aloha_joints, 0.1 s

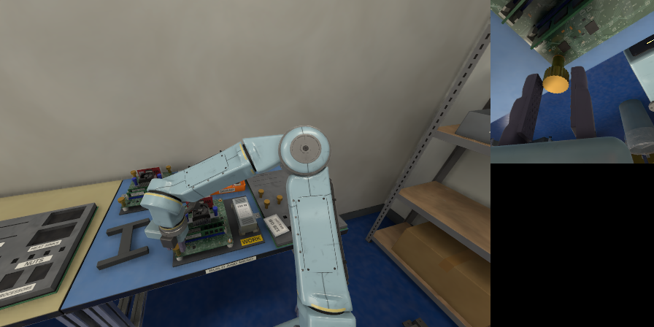R joints 19 39 84 116 -65 78 -94, 375 255 46, 0 0 -100, -42 -91 0, 29. Torso joints 386. Camera 26 160 527, 82 -23 -53, -28 -96 0
[0.334, 0.674, 1.464, 2.025, -1.128, 1.367, -1.643, 0.41, 0.386]

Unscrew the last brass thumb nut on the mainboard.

[0.309, 0.622, 1.412, 2.030, -1.060, 1.310, -1.212, 0.41, 0.387]
